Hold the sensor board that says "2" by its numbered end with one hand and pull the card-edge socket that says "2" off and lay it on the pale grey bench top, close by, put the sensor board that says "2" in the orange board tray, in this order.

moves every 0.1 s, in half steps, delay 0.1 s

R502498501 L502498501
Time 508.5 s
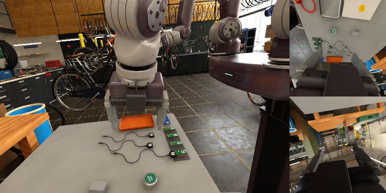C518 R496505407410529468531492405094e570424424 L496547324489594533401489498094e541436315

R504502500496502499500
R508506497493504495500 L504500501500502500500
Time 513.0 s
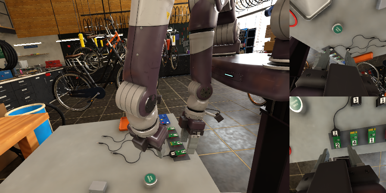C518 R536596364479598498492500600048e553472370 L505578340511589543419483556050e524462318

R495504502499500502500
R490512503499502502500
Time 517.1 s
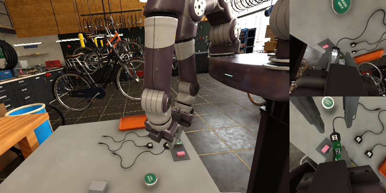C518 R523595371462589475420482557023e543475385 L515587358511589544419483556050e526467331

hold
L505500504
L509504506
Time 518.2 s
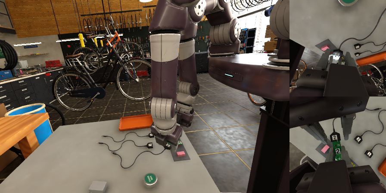C518 R523595372462589475420482557023e543475384 L519595363509590543419482555050e527475336

R502498501
hold
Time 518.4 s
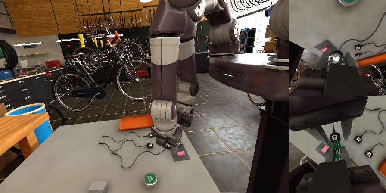C518 R523595372462589475420482557023e543475384 L519596364509590543419482555050e527476336

L502498501500500500469
hold
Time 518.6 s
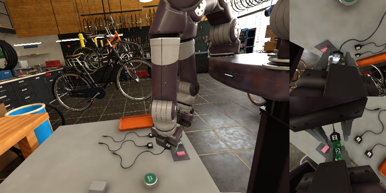C518 R523595372462589475420482557023e543475385 L519596364509590543419482555050e527476336

hold
hold
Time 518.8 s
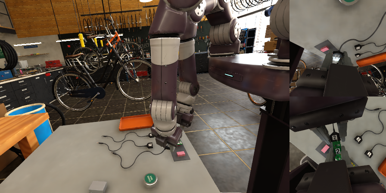C518 R523595372462589475420482557023e543475385 L519596364509590543419482555029e527476336

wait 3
L501498498
L497498492
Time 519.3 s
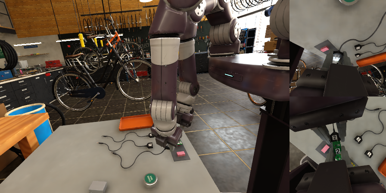C518 R523595371462589475420482557023e543475384 L519596364509590543419482555029e527476336

L494496487
L492496482497500501500
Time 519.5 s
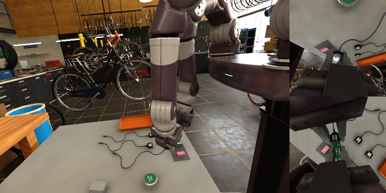C518 R522595371462589474420482557023e543475384 L519596363510589544419482555029e526476335

L489496478
L489496480
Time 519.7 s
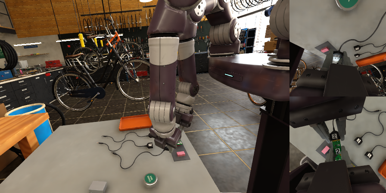C518 R523595371462589475420482557023e543475385 L518595361509590543419482555029e526475334

L493496486
L495498491
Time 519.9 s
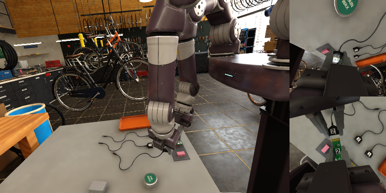C518 R523595372462589475420482557023e543475385 L516595359509590543419482555029e525475333

L498498495
hold
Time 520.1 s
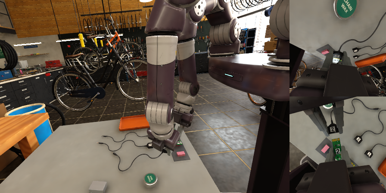C518 R523595371462589475420482557023e543475385 L516595358509590543419482555029e525475332

hold
hold
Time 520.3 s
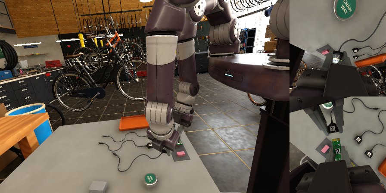C518 R523595372462589475420482557023e543475385 L516595358509590543419482555029e525475332

hold
hold
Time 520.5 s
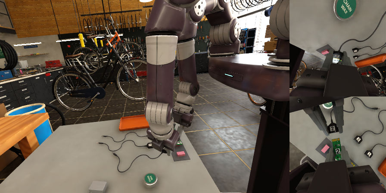C518 R523595372462589475420482557023e543475385 L516595358509590543419482555029e525475332

hold
hold
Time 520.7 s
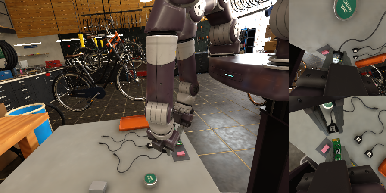C518 R523595372462589475420482557023e543475385 L516595358509590543419482555029e525475332

hold
hold
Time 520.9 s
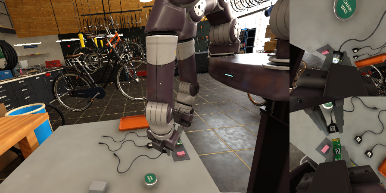C518 R523595372462589475420482557023e543475385 L516595358509590543419482555029e525475332

R501498503 L502502501498502499500
R501498509 L502506501496506500500
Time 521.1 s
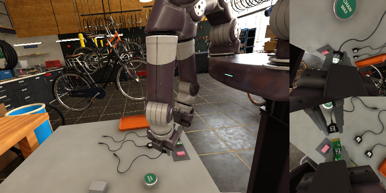C518 R523595372462589475420482557023e543475385 L516595358510590542419483556029e525475332

R503498520 L502514501489516500500
R503498529 L502520501483524500500
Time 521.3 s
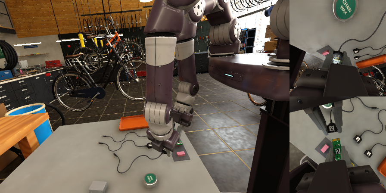C518 R523595373462589475420482557023e543475386 L516597358512591539422484560029e524476334

R502498538 L504526500479530498500
R501500539 L504528500479532498500
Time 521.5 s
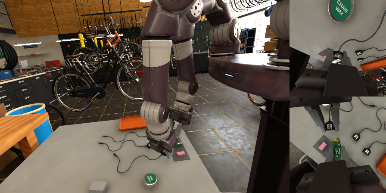C518 R523595377462589475420482557023e541475389 L516600358516594531429490569029e521478338

R501500541 L502528501481530499500
R501498539 L500524500483524500500
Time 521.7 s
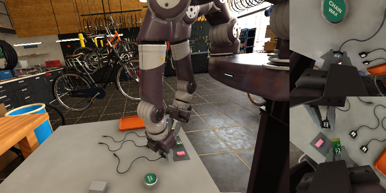C518 R523595381462589475420482557023e539475393 L516603358520595522437495578029e519480342

R504498532 L503518499487516499500
R504498523 L503514499494508500500
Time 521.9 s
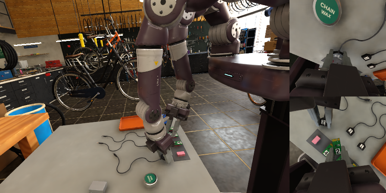C518 R523595385462589475420482557023e538475396 L516605358522596516442499582029e518482345

R502498512500500500500 L503510499
R500500504 L503508499
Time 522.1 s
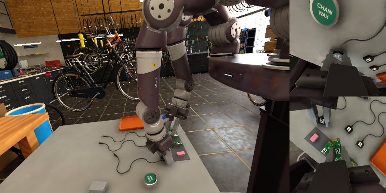C518 R523595386462589475420482557023e538475398 L516606358522596515443500582029e518482345

hold
hold
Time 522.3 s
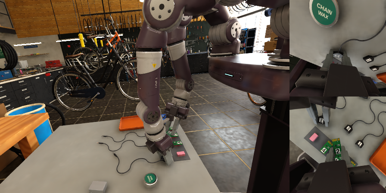C518 R523595387462589475420482557023e537476398 L516606358522596515443500582029e518483345

hold
hold
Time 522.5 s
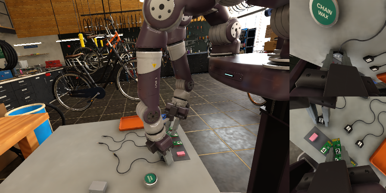C518 R523595387462589475420482557023e537476398 L516606358522596515443500582029e518483345

hold
R501498496 L503508499
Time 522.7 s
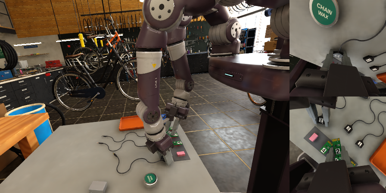C518 R523595387462589475420482557023e537476398 L516606358522596515443500582029e518483345

hold
hold
